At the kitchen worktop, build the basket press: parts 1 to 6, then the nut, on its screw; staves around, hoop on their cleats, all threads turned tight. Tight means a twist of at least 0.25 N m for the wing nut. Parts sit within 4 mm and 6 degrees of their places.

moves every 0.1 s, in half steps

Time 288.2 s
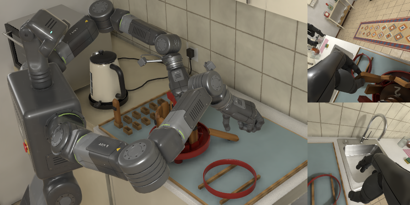C532 R548719553500597526600500499058t515510625i523584625m506583626r490540566l478539559e481686475 L507741613517599503483500598000t515464624i516442625m507455563r490457556l478458551e440683687

L496536501
hold
hold
L498498501t502486495
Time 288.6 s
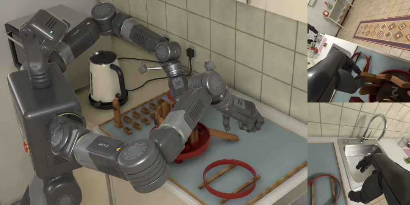C532 R548719553500597526600500499058t515510625i523584625m506583626r490540566l478539559e481686475 L507746613517599504482499598000t515464624i516442625m507455563r490457556l478458551e441685687

hold
hold
L498506508
L497514512500498500500
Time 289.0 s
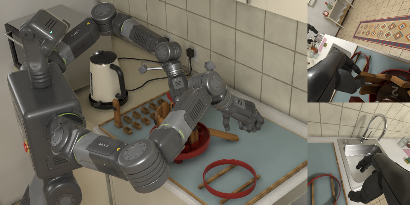C532 R548719553500597526600500499058t515510625i523584625m506583626r490540566l478539559e481686475 L507747614517599504483499598000t515464624i516442625m507455563r490457556l478458551e441685687

L497522510e499506504
L496524505e502506501
L496526501e504510499
L498528501e506514500
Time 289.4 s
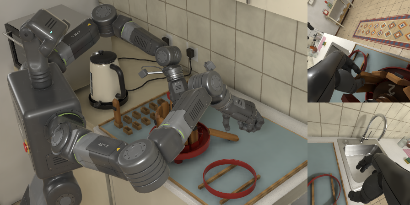C532 R548719553500597526600500499058t515510625i523584625m506583626r490540566l478539559e481686475 L507752615517599504482499598000t515464624i516442625m507455563r490457556l478458551e441687688

L498530499e506516500
L498530501e504514501
L496520501e504510499
Le502504499
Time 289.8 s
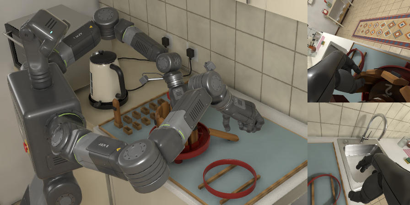C532 R548719553500597526600500499058t515510625i523584625m506583626r490540566l478539559e481686475 L508758615517599504482499598000t515464624i516442625m507455563r490457556l478458551e442690688

hold
hold
hold
Lt502490497i502510497
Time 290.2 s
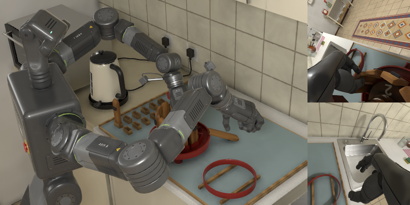C532 R548719553500597526600500499058t515510625i523584625m506583626r490540566l478539559e481686475 L507758615517599504482499598000t515464624i516442625m507455563r490457556l478458551e442690688

Lt501497499i501503499
L498498501t500501500i500499500
Lt500501500
Lt500502500i500498500
Lt500502500i500498500
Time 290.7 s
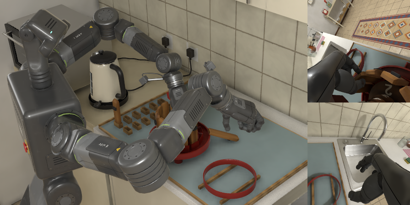C532 R548719553500597526600500499058t515510625i523584625m506583626r490540566l478539559e481686475 L507758615517599504482499598004t516466624i516439625m507455563r490457556l478458551e442690688

Lt500506500i499494500m500500502r500501501l500501501
Li499495500r500503503l500501504
Lm500501507r500502506l500501503
Lt500502500m500501504r500501504l501501505
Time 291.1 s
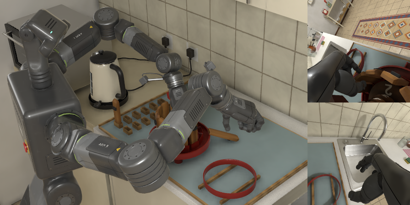C532 R548719553500597526600500499058t515510625i523584625m506583626r490540566l478539559e481686475 L507758615517599504482499598011t515471624i515434625m507456567r490460560l478460554e442690688

L496494501m500502505r500500503l501501504
L493476502498502499500m499501504r500500502l501501504
L486456506498504501500r500500502
L465442515499512504500r500500502e477478516
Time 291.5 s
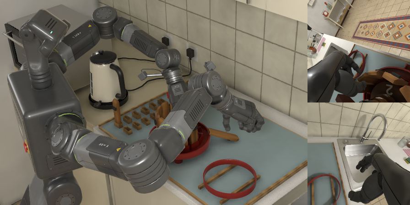C532 R548719553500597526600500499058t515510625i523584625m506583626r490540566l478539559e481686475 L506752615516599503483500599011t515472624i515434625m506458572r490460563l479461559e441689689

L442442523500520506500m500499502r500500502l500500501
L418456533500528508500r500500502
L405476542499534512500
L403494550501538513500m500499501e455516543
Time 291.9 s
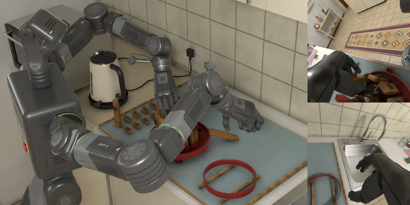C532 R548719553500597526600500499058t515510625i523584625m506583626r490540566l478539559e481686475 L490745622510599500503500600012t515472624i515434625m506457573r490460566l478461560e433688696

L406504555501540513500e456514538
L409510558503540513500m500500501
L412512563504538516500
L417512568504538514500
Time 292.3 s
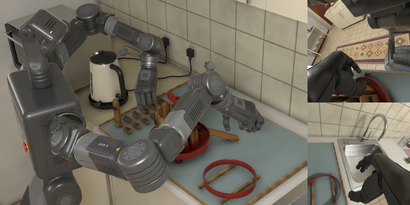C532 R548719553500597526600500499058t515510625i523584625m506583626r490540566l478539559e481686475 L472747633502600500529499596012t515472624i515434625m506457574r490460566l478461560e424691703

L419514573504538514500e460514526
L425516577505540512500e461508522
L430516580507538512500
L433516583507538512500
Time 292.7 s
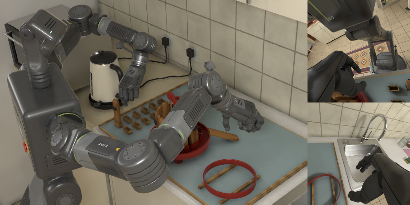C532 R548719553500597526600500499058t515510625i523584625m506583626r490540566l478539559e481686475 L457750648495600504553500585012t515472624i515434625m506457574r490460566l478461560e415694709

L436516588509538513500
L443520592509538511500e462508516
L447528593510538509500e465512515
L460546576508530508500e474514511
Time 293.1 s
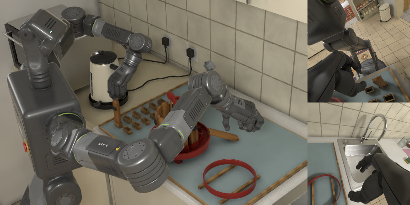C532 R548719553500597526600500499058t515510625i523584625m506583626r490540566l478539559e481686475 L446755666490599511573500568012t515472624i515434625m506457574r490460566l478461560e407696712

L473560551505520505500
L488562528503510503500
L495548511
L497528503
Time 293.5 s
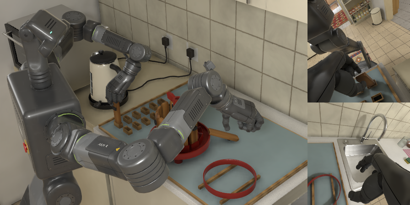C532 R548719553500597526600500499058t515510625i523584625m506583626r490540566l478539559e481687475 L444766671489599513577500564012t515472624i515434625m506457574r490460566l478461560e406701713

L498510499
hold
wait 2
Lt499496500i500505500
hold
